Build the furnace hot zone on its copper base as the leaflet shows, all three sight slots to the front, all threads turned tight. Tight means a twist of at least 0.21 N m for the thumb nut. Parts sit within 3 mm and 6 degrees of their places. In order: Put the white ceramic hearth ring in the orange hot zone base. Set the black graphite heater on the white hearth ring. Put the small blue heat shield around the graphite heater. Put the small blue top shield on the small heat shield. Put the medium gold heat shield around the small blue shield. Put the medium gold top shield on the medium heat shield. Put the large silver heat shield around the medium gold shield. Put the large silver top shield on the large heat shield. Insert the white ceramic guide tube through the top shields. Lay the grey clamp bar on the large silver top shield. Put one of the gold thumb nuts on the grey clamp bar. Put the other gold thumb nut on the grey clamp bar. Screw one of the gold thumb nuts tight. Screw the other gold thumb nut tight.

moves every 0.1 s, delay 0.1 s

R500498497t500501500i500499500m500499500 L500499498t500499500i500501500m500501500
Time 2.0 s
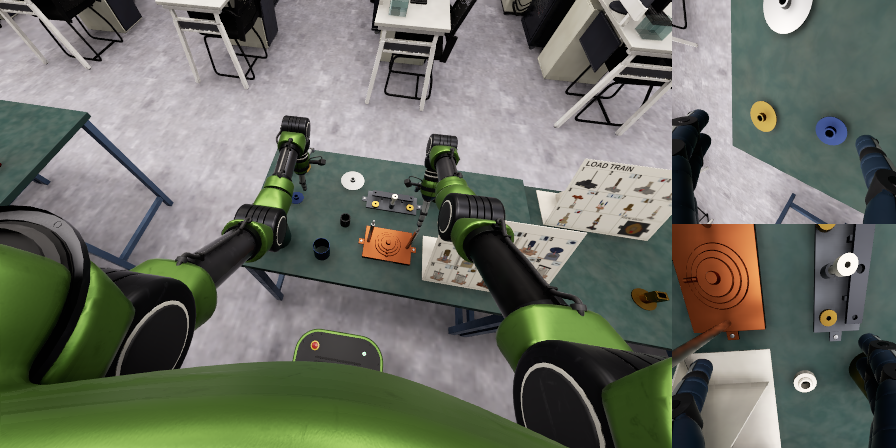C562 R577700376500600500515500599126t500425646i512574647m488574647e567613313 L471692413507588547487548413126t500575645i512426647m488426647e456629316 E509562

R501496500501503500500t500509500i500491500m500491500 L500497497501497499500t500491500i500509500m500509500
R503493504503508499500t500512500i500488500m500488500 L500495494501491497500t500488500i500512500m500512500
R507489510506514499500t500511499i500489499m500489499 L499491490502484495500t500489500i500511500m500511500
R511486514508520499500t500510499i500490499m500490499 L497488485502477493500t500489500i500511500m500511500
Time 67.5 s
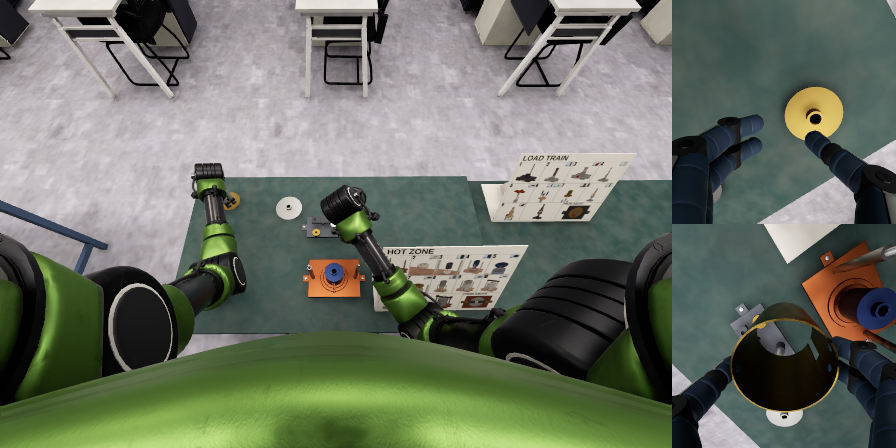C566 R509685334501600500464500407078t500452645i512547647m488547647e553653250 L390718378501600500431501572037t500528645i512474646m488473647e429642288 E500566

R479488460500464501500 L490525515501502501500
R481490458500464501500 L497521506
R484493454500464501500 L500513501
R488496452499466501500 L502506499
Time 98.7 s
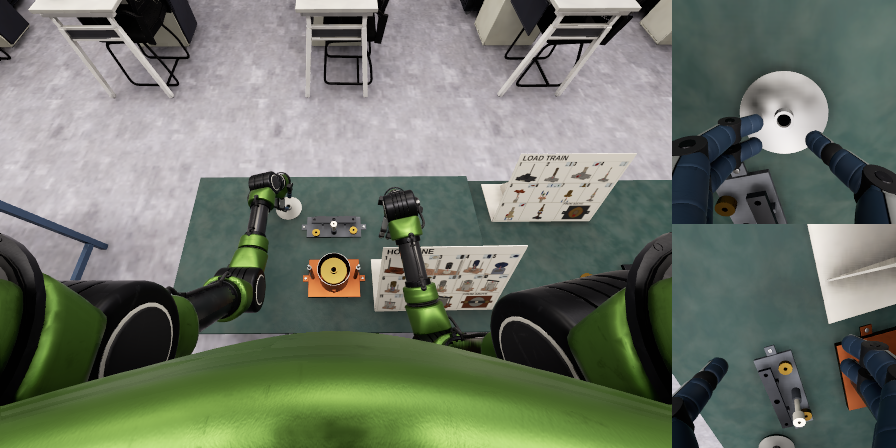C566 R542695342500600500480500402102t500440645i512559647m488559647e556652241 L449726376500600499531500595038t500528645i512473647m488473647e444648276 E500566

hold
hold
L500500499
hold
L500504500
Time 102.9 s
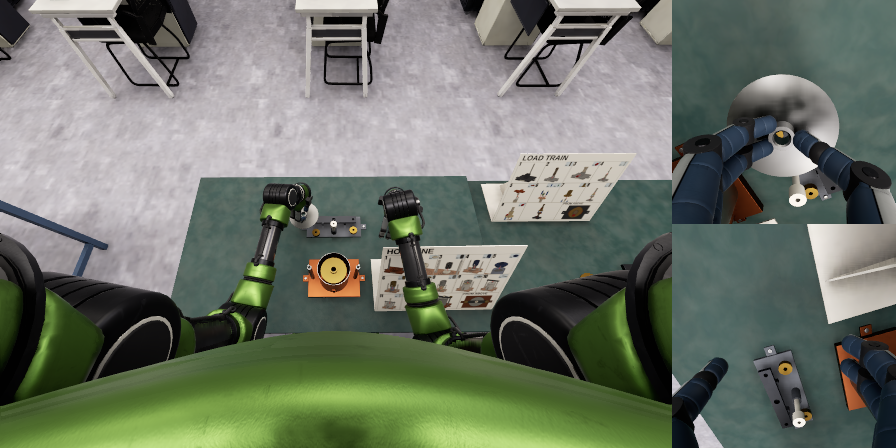C566 R542695342500600500480500402102t500440645i512559647m488559647e556652241 L473706352499600501552500585015t500517645i512485646m488484646e445653250 E500566

L539470449499517499500
L539471447500518499500
L537474445500518500500
L534477443499519500500
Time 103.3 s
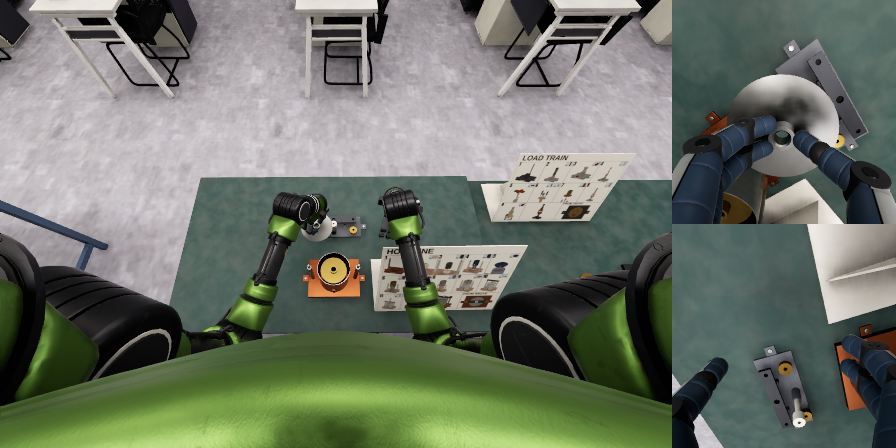C566 R542695343500600500480500402102t500440645i512559647m488559647e556652242 L486696335500600501568500573015t500517645i512485646m488484646e442652241 E500566

L529484440499519500500
L523490438499518499500
L517497442499517499500
L513502450499515499500
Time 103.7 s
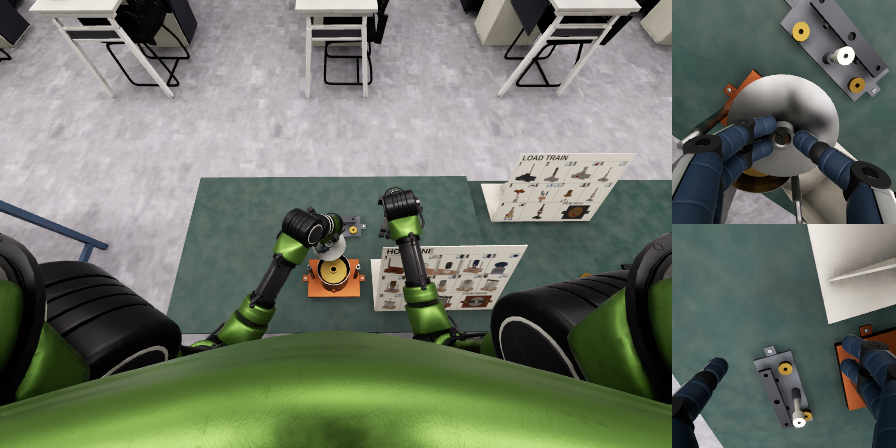C566 R542695343500600500480500402102t500440645i512559647m488559647e556652242 L495691315499600501582500557015t500517645i512485646m488484646e434651232 E500566

L509508464499511500500
L505511477499507500500
L503509488
hold
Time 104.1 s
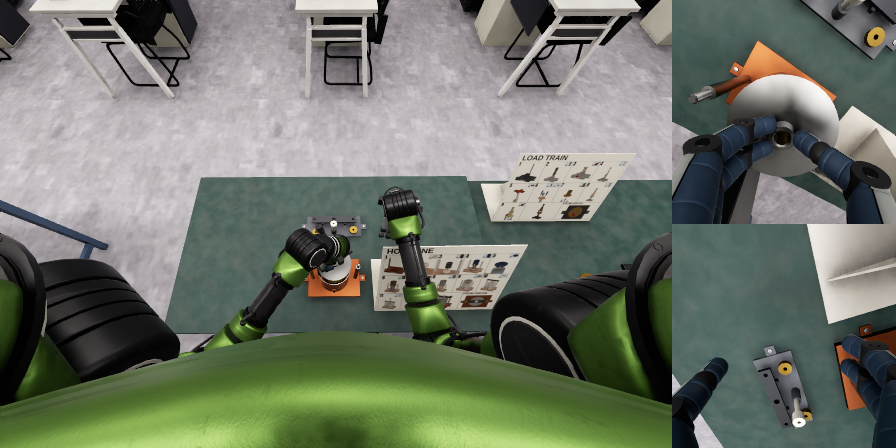C566 R542695343500600500480500402102t500440645i512559647m488559647e556652242 L498693304499600500588501547015t500517645i512485646m488484646e430650229 E500566

hold
hold
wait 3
L498501498500501501500
L497502498500501502500
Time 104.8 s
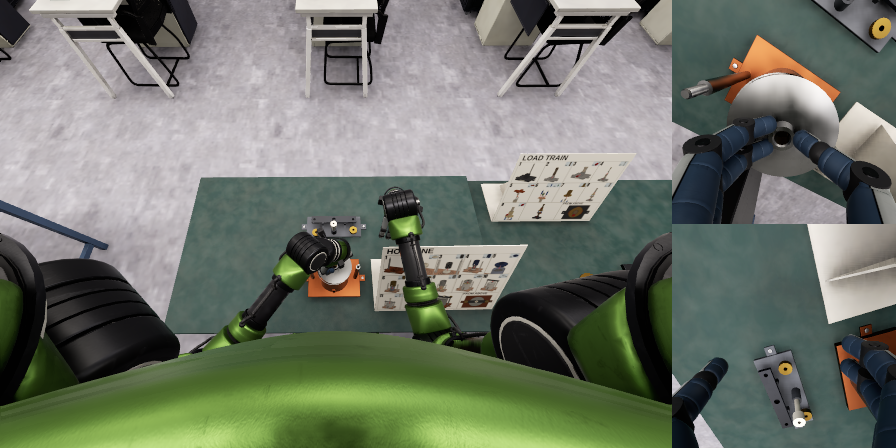C566 R542695343500600500480500402102t500440645i512559647m488559647e556652242 L499694303500600500589501546015t500517645i512485646m488484646e429650229 E500566

L497504497
L499505498
L499505498501500501500
L500505499
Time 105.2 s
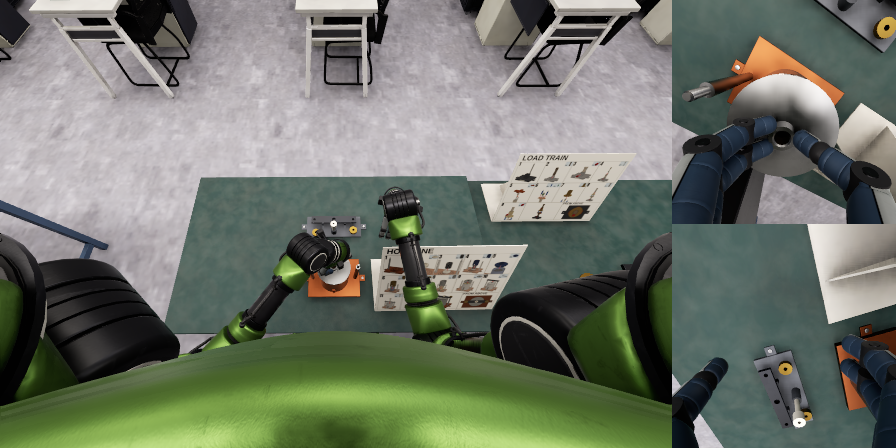C566 R542695343500600500480500402102t500440645i512559647m488559647e556652242 L498696303498600500589502546015t500517645i512485646m488484646e429649228 E500566

L500505499
L500505499
L500505499
L500505498
